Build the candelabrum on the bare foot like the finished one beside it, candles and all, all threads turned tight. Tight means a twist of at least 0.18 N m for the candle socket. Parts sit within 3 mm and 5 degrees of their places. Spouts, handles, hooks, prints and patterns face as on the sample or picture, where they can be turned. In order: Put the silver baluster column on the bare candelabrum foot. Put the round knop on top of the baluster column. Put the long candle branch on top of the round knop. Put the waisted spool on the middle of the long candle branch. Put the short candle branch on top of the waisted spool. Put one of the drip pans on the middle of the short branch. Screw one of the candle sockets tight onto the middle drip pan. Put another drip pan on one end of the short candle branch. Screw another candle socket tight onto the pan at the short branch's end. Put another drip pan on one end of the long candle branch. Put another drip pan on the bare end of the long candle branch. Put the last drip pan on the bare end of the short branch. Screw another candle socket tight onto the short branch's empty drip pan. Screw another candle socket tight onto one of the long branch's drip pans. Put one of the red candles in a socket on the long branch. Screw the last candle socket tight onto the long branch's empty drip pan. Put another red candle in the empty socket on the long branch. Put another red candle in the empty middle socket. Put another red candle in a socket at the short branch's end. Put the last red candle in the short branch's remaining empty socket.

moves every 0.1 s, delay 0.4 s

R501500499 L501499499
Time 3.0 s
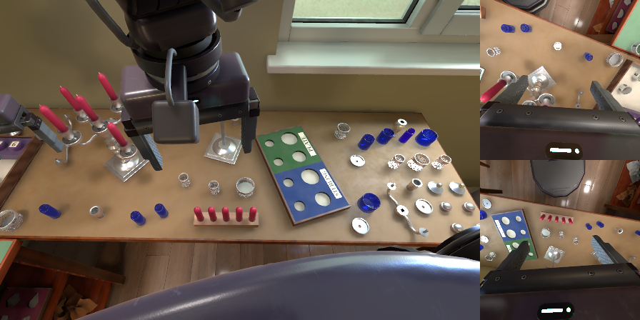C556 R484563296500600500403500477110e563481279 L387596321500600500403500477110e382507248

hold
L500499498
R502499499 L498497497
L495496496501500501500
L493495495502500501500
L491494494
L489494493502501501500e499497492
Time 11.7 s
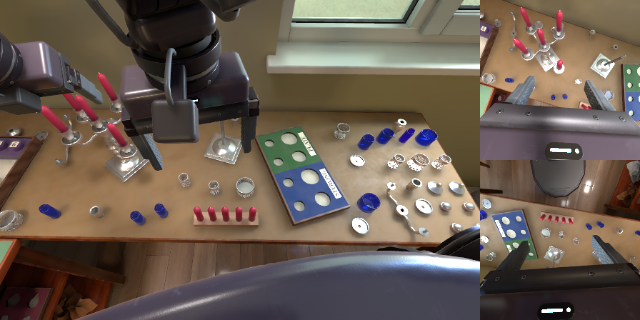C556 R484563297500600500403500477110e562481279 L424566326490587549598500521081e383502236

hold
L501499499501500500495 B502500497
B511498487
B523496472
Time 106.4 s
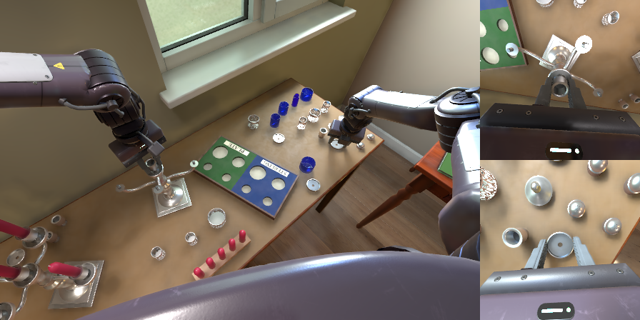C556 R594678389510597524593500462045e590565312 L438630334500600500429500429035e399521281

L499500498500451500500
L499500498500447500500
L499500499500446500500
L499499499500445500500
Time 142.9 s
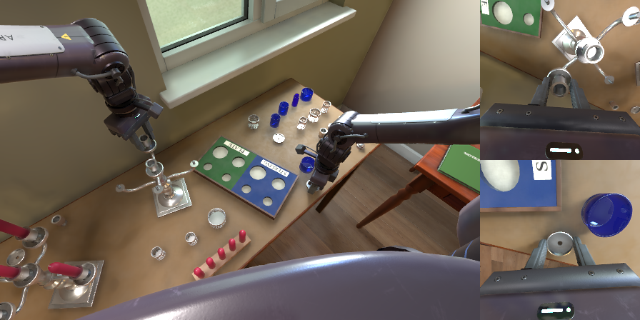C556 R562678343500600500549500587046e601558304 L431625350500600500471500404034e404524286

L499500499501449500500
L500500498500448500500
L500499498500448500500e501508503
L499499498500449500500e502502502
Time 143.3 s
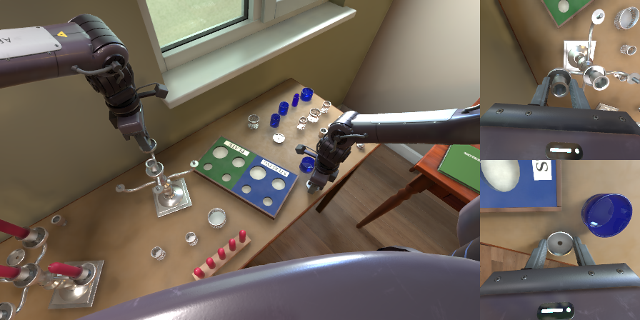C556 R562678343500600500549500587046e601558304 L431625350500600500547500412034e401530286

L499499498500449500500e502502502
L500500498500449500500e503501502
L500500499500449500500e503502502
L499499499500449500500e503501502
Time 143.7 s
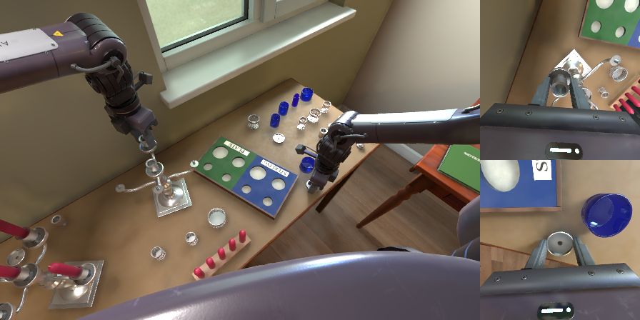C556 R562679343500600500549500587046e601558304 L431625350500600500596500471034e400533286

L499499498500448500500e503499502
L499499498500448500500e502501502
L499500498500449500500e503500502
L499500498500449500500
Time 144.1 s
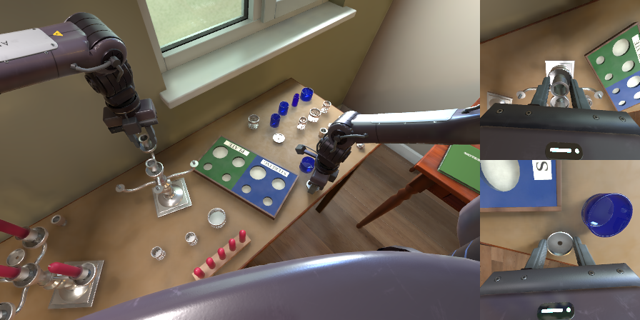C556 R562678343500600500549500587046e601558304 L431625350500600500588500547034e400533286

L500499499500448500500e503501502
L499500499500448500500
L500499499500449500500e503500502
L499500498500449500500
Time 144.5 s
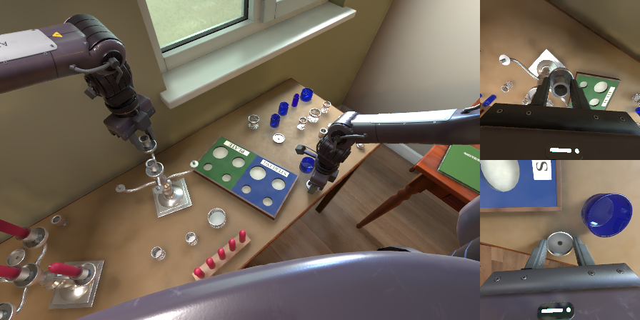C556 R562679343500600500549500587046e601558304 L431625350500600500530500596034e399533286

L500499498500449500500e503500502
L499500498500452500500e504498502
L499498499500470500500
hold
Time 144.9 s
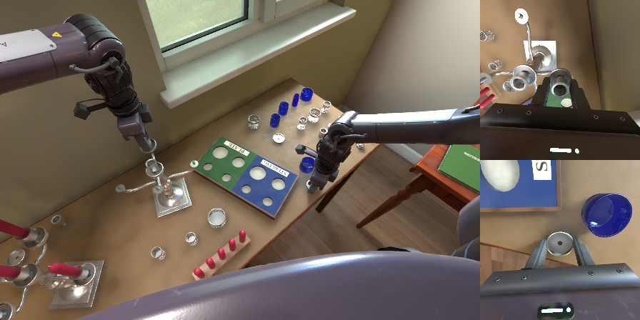C556 R562679343500600500549500587046e601558304 L431625350500600500453500588034e399534286

L499500498500498500500
L499500498500500500466
hold
hold
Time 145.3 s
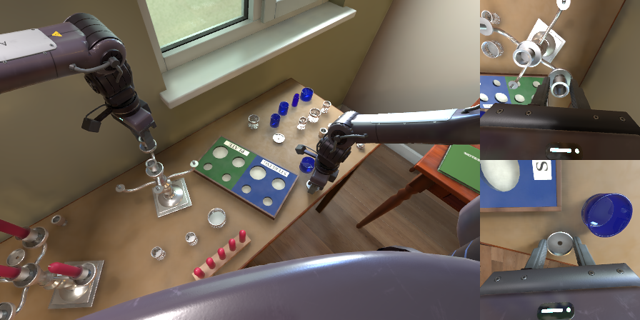C556 R562679343500600500549500587046e601558304 L431625350500600500419500558034e399533286

hold
hold
hold
L500499499500503500500
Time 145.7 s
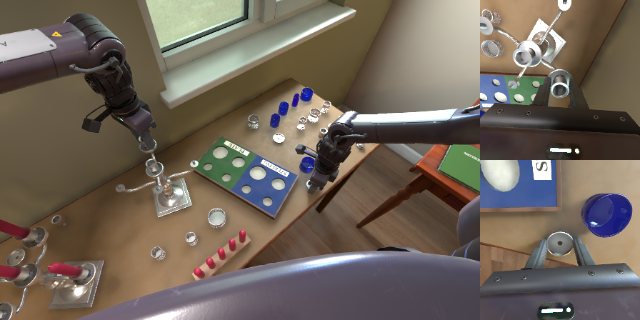C556 R562678343500600500549500587046e601558304 L431625350500600500419500558026e399533286

L500499499500522500500
L500499499500542500500
L500499498500550500500
L500499498500551500500e509488502
L500499498500551500500
